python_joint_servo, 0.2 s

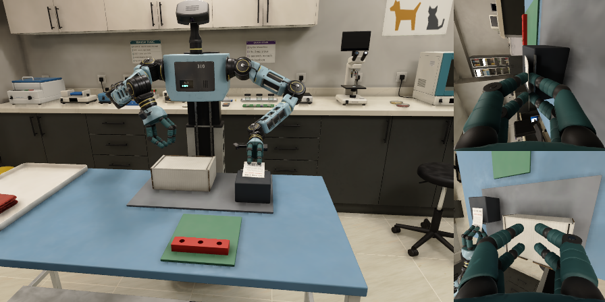R joints 67 17 -57 72 72 -80 136, 597 -10 193, 17 44 -88, 2 -90 -44, 16, tips 19 -16 131, 19 16 131, -19 16 131, -19 -16 131. L joints 21 69 -61 112 -40 -42 109, 551 304 99, 96 -2 -27, -27 0 -96, 0, tips 18 4 130, 19 -8 131, -19 -6 131, -19 5 130. Torso joints 740. Base. Camera 1592 322 514, -94 -11 -33, -11 99 -2
right.servo_j([1.176, 0.302, -0.992, 1.255, 1.249, -1.398, 2.372])
right.gripper.move(0.016)
right.move_thumb(0.019, -0.016, 0.131)
right.move_index(0.019, 0.016, 0.131)
right.move_middle(-0.019, 0.016, 0.131)
right.move_ring(-0.019, -0.016, 0.131)
left.servo_j([0.368, 1.196, -1.060, 1.957, -0.696, -0.740, 1.910])
left.gripper.move(0.000)
left.move_thumb(0.018, 0.004, 0.130)
left.move_index(0.019, -0.008, 0.131)
left.move_middle(-0.019, -0.006, 0.131)
left.move_ring(-0.019, 0.005, 0.130)
torso.move(0.740)
base.move(0.000, 0.000, 0.000)

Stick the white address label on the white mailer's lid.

right.servo_j([1.177, 0.301, -0.992, 1.252, 1.249, -1.398, 2.371])
right.move_ring(-0.019, -0.016, 0.132)
left.servo_j([0.462, 1.298, -1.031, 2.127, -0.380, -0.773, 1.696])
left.move_thumb(0.018, -0.006, 0.125)
left.move_index(0.019, 0.008, 0.123)
left.move_middle(-0.019, 0.010, 0.123)
left.move_ring(-0.019, -0.008, 0.123)
